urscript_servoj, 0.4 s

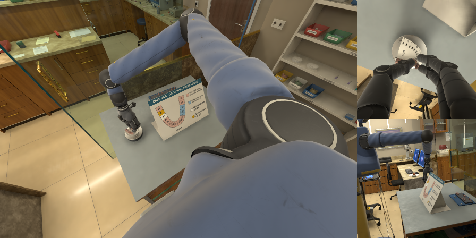R joints 91 39 -114 108 -68 -3 -36, 676 -203 994, -6 2 -100, -97 -24 5, 5, tips 0 -15 176, 15 10 177, -15 15 178. Torso joints 921. Base. Head -45 52. Camera 111 -60 1729, 43 -43 -79, -71 -71 0
servoj([1.5919, 0.6804, -1.9897, 1.8869, -1.1881, -0.0521, -0.6292])
rq_move(247)
set_thumb([0.000, -0.015, 0.176])
set_index([0.015, 0.010, 0.177])
set_middle([-0.015, 0.015, 0.178])
set_torso([0.921])
set_base([0.000, 0.000, 0.0000])
set_head([-0.7866, 0.9064])

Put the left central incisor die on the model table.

servoj([1.5709, 0.7300, -1.9871, 1.9209, -1.1243, -0.1162, -0.6574])
rq_move(255)
set_thumb([0.000, -0.011, 0.175])
set_index([0.015, 0.011, 0.177])
set_middle([-0.015, 0.009, 0.176])
set_base([0.000, 0.000, 0.0001])
